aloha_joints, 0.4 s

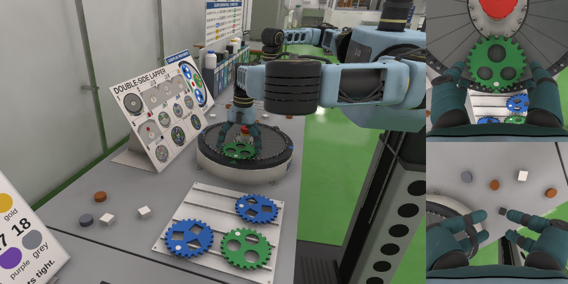R joints 71 88 -70 134 -89 91 2, 342 -311 152, 0 1 -100, -72 -69 0, 26, tips 19 -21 109, 19 21 109, -19 21 109, -19 -21 109. L joints 92 32 -101 109 -92 79 -110, 416 70 95, 1 0 -100, -99 13 -1, 107, tips 19 62 133, 19 -61 132, -19 -62 132, -19 62 131. Torso joints 683. Base. Camera 376 834 503, 14 -87 -47, -98 -17 3
[1.611, 0.556, -1.769, 1.903, -1.604, 1.386, -1.926, 0.96, 0.019, 0.062, 0.133, 0.019, -0.061, 0.132, -0.019, -0.062, 0.132, -0.019, 0.062, 0.131, 1.246, 1.537, -1.214, 2.341, -1.554, 1.597, 0.041, 0.23, 0.019, -0.021, 0.109, 0.019, 0.021, 0.109, -0.019, 0.021, 0.109, -0.019, -0.021, 0.109, 0.683, 0.000, 0.000, 0.000]

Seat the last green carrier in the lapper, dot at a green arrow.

[1.663, 0.885, -1.762, 2.092, -1.584, 1.439, -1.925, 1.00, 0.019, 0.066, 0.132, 0.019, -0.066, 0.131, -0.019, -0.066, 0.131, -0.019, 0.065, 0.131, 1.246, 1.537, -1.214, 2.340, -1.555, 1.597, 0.041, 0.23, 0.019, -0.021, 0.109, 0.019, 0.021, 0.109, -0.019, 0.020, 0.109, -0.019, -0.021, 0.109, 0.683, 0.000, 0.000, 0.000]
